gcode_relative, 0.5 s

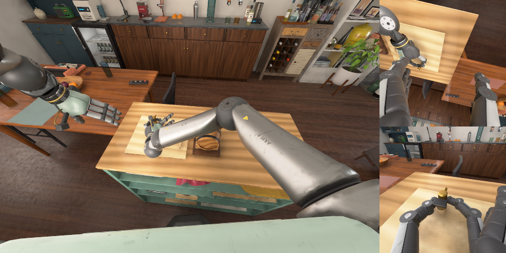R 648 165 45, 95 13 -28, 16 -99 7, 14, tips 0 -17 145, 23 102 130, 0 14 147, -23 98 133. L 501 329 226, 26 -15 -95, 7 99 -13, 126, tips 0 76 145, 23 -74 146, 0 -74 147, -23 -74 146. Base. Camera 131 -1 606, 64 -4 -77, -6 -100 0

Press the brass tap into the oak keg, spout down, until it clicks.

T1 G91 G1 X0.2 Y0.7 Z23.7 A0.0 B0.0 C0.0 S0.0
T1 M100 (thumb) 0.0 13.2 -6.0
T1 M100 (index) 0.0 -9.3 7.7
T1 M100 (middle) 0.0 -19.1 -11.2
T1 M100 (ring) 0.0 -11.3 8.7
